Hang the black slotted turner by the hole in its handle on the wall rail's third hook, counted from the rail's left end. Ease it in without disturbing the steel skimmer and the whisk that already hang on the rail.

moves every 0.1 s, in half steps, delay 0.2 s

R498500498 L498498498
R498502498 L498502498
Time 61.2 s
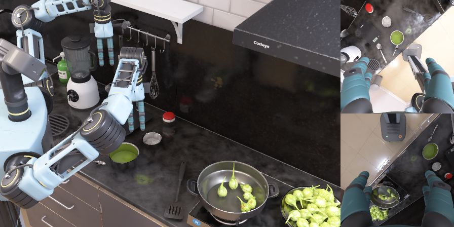C537 R471722546500600500484500599112t519434631i519566631m481566631r481434631e456680472 L440701614500600500516500401111t519566631i519434631m481434631r481566631e369672625

R499512496e500514502 L496512497e502514500
R499526496e500530502 L497528495e502528500
R497542495e500546500 L497542495e502544500
R496556497e502556500 L499556496e502554502
R498566498e504560501 L498566498e499560504
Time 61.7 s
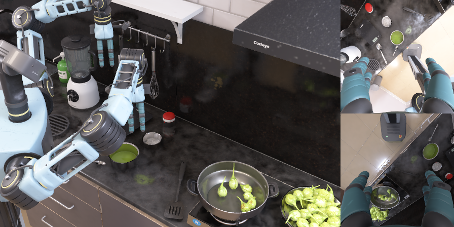C537 R471724546500600500484500599112t519434631i519566631m481566631r481434631e456684472 L440704614500600500516500401111t519566631i519434631m481434631r481566631e369676625

R498564498e502560500 L498564498e499558504
R498560498e502556500 L498558498e500556502
R497552495e500554500 L497550495e502552500
R497550495e500554502 L497550495e502552500
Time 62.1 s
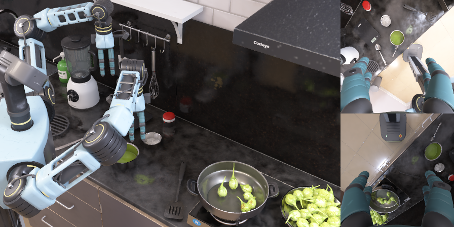C537 R471735546500600500484500599112t519434631i519566631m481566631r481434631e457693472 L440714615500600500516500401111t519566631i519434631m481434631r481566631e369685625

R497550495e500554502 L497550495e502552500
R498552498e500554502 L498552498e502552500
R498552498e500554502 L498550498e502552500
R498550498e500554502 L498548498e502552498
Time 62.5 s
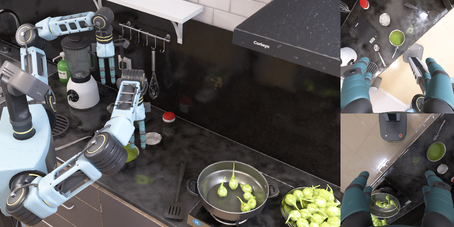C537 R471743546500600500484500599112t519434631i519566631m481566631r481434631e457702472 L440723614500600500516500401111t519566631i519434631m481434631r481566631e369694625

R498550498e500554502 L496550497e502554498
R496552497e500554502 L497552495e502554500
R497550495e500554502 L497550495e502552500
R497542495e497550504 L498542498e503548496
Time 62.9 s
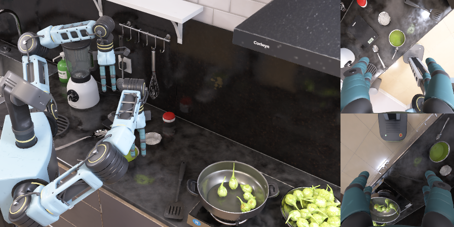C537 R471752546500600500484500599112t519434631i519566631m481566631r481434631e457711472 L440731614500600500516500401111t519566631i519434631m481434631r481566631e369703625

R499528496e495540503 L498528498e505536495
R498514498
hold
hold
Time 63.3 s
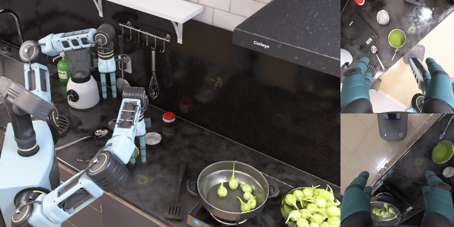C537 R471759546500600500484500599112t519434631i519566631m481566631r481434631e456717472 L440738614500600500517500401111t519566631i519434631m481434631r481566631e369709625

hold
hold
L498502502500498498500
L497506518497490495500
L498512540493476493500
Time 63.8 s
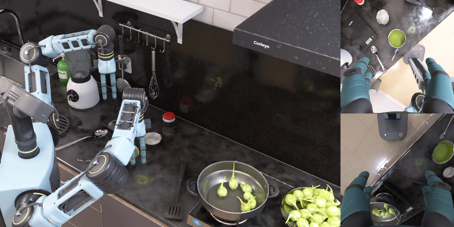C537 R471759546500600500484500599112t519434631i519566631m481566631r481434631e456718472 L440738615500600500517500401111t519566631i519434631m481434631r481566631e369710625

L498524566487462490500e486548536
L498542591481448489500e487570549
L502566608475436490500e489594559
L511596615471426493500e499614562
